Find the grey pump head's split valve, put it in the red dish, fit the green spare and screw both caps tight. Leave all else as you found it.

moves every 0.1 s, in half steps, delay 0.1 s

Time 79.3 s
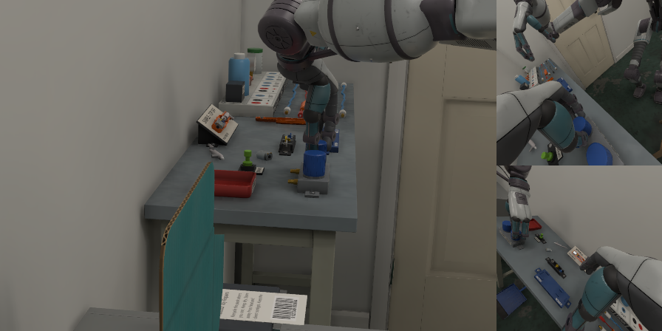C515 R560556693500600500402500482119t521486652i530630654m506630655e615552797 L535589607500600499486499401028t521467653i534419655m509418654e615517519

L500500500501404502500e566430458
L500500500502410503500e555408486
L502502499499418503500
L500502500499428503500e536380539
L500502500498436501500e525364577
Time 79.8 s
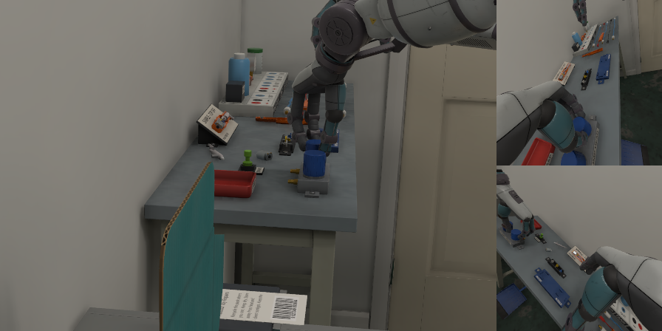C515 R560556693500600500402500482119t521486652i530630654m506630655e616551797 L535588608501600500561500420028t521467653i534420655m509419654e628493518

L501502497498442501500e519372590
L501502497498452501500e513424558
L501502497498462501500e506474520
L500502496498466501500e500496504
L501502497498466501500t505479495e499496506
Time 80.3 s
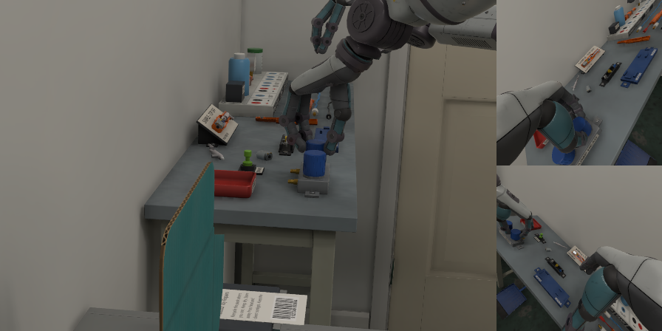C515 R559556693500600500402500482119t521486652i530630654m506630655e616551797 L535588608500600501588500452028t521467653i534419655m509418654e631476529

L501502497497466499500e497498507
L499502498497462499500e493508500
L499502498497448499500e484528489
L499502498498434501500e472548482
L499502498498424501500e460562485
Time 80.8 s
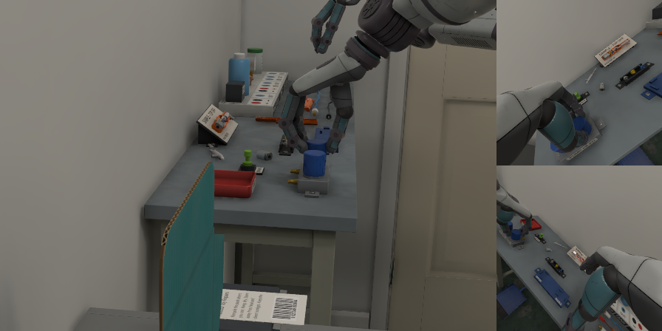C515 R560556693500600500402500482119t521486652i530630654m506630655e616551797 L535588608500600501600500493028t522467653i534419655m509418654e628481527

L500502500497414499500e444576498
L500502500497410499500e433588509
L500502500497418499500e432590517
L500502500497434499500e442580517
L500500500497462499500
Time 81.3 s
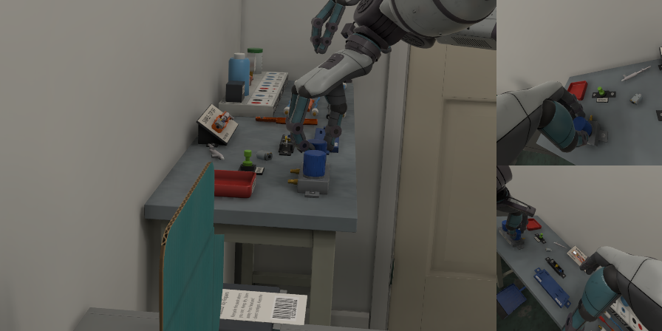C515 R559556693500600500402500482119t521486652i530630654m506630655e615551797 L535588608499600501580500560028t522467653i534419655m509418654e614502528

Le485520507
hold
L501502497
Lt501485496i499509498m499506498
Lt500496499i500502499m500502499
L500502500499498498500t500501500i500499500m500499500
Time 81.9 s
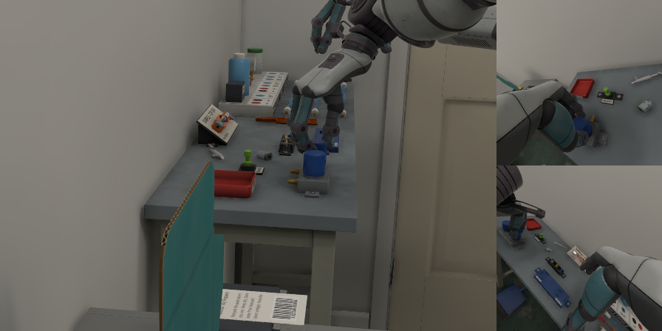C515 R560556693500600500402500482119t521486652i530630654m506630655e616551797 L535588608500600500576500565028t522467653i535419655m509418654e612504529

hold
L500500500500504500500i499499500m500499500
L501500497500518500500t500501500m500499500
L501500497500536500500t500503500i500496500m500496500
L501500497500554500500t500504500i500495500m500495500e534508453
